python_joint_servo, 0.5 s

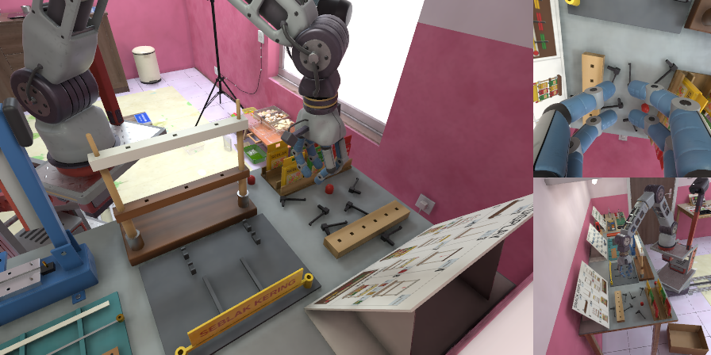R joints -1 33 92 5 49 -153, 899 32 194, 10 7 -99, -87 49 -5, 13, tips 19 -14 147, 18 14 147, -18 15 146, -18 -14 146. Torso joints 415. Base. Camera 946 -460 572, -24 73 -64, 95 32 1
arm.servo_j([-0.023, 0.578, 1.609, 0.096, 0.857, -2.671])
arm.gripper.move(0.013)
arm.move_thumb(0.019, -0.014, 0.147)
arm.move_index(0.018, 0.014, 0.147)
arm.move_middle(-0.018, 0.015, 0.146)
arm.move_ring(-0.018, -0.014, 0.146)
torso.move(0.415)
base.move(0.000, 0.000, 0.000)

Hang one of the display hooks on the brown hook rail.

arm.servo_j([-0.053, 0.702, 1.627, 0.203, 0.708, -2.716])
arm.move_index(0.018, 0.014, 0.146)
arm.move_middle(-0.018, 0.014, 0.146)
